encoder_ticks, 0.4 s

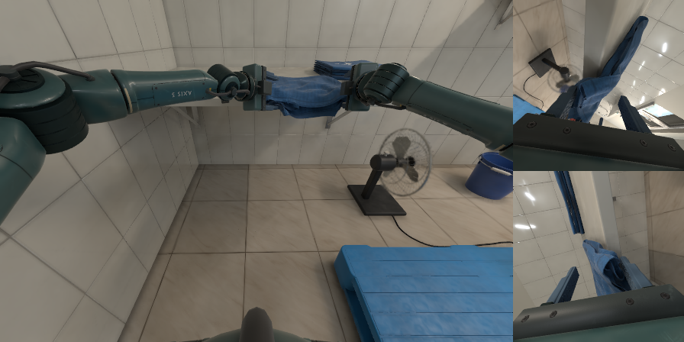R joints 98 44 -85 83 -145 50 150, 724 -278 829, 96 -8 -27, -27 0 -96, 74. L joints 109 12 -109 61 -84 13 -59, 720 -54 822, 73 -63 -28, 35 0 94, 74. Torso joints 18. Base. Head 0 36. Camera 117 0 962, 81 0 -59, 0 -100 0
3159,2554,1079,2990,397,2622,3756,74,3289,2184,808,2737,1095,2201,1377,74,18,0,0,2048,2049,2458

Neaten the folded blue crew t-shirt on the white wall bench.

3163,2548,1080,2978,410,2623,3743,67,3279,2176,827,2716,1110,2212,1345,67,19,0,0,2048,2050,2458
